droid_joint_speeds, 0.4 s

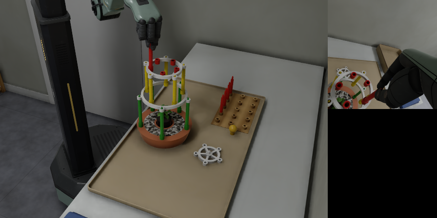R joints 90 18 121 2 -99 -2, 110 -546 392, 1 -4 -100, 6 -100 4, 0, tips 19 45 148, 22 66 150, 8 53 78, -14 51 69. Torso joints 825. Base. Camera -276 -1494 907, 33 72 -60, 91 -41 0

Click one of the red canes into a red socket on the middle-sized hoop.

[0.00, -0.01, -0.02, 0.00, 0.03, 0.00, 1.00, -0.003, -0.021, 0.005, -0.003, 0.021, 0.006, 0.000, 0.000, 0.000, 0.000, 0.000, 0.000, 0.000, 0.000, 0.000, 0.000]
